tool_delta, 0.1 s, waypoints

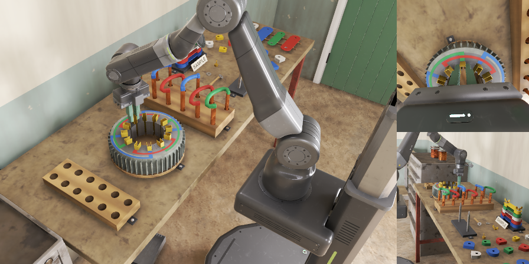R -181 784 926, 0 100 0, 74 0 67, 13. Base. Camera 891, 3 67 74, 100 -5 0

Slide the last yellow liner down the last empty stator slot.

R500500509499499500511 B501499501
